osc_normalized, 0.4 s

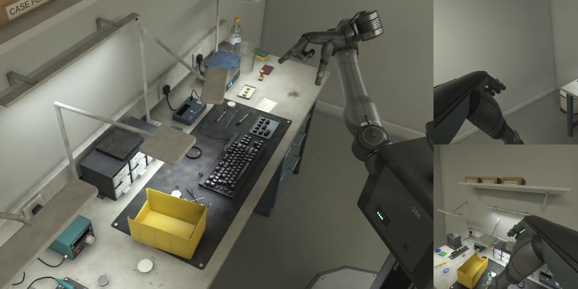R 339 -396 584, 57 25 -78, 75 -53 39, 82, tips 18 -13 147, 18 121 149, 7 52 88, -12 48 79, -26 46 71. L 429 408 446, 41 -6 -91, -73 -62 -29, 114, tips 18 13 147, 25 -124 148, 5 -124 149, -15 -125 145, -33 -123 122. Camera 960 578 1289, -26 -69 -68, -95 31 4

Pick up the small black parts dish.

[0.009, 0.003, 0.241, 0.000, 0.000, 0.000, -0.43, 0.000, 0.000, 0.000, 0.000, 0.000, 0.000, 0.000, 0.000, 0.000, 0.000, 0.000, 0.000, 0.000, 0.000, 0.000, 0.005, -0.005, 0.242, 0.000, 0.000, 0.000, -1.00, 0.000, 0.000, 0.000, 0.000, 0.000, 0.000, 0.000, 0.000, 0.000, 0.000, 0.000, 0.000, 0.000, 0.000, 0.000]
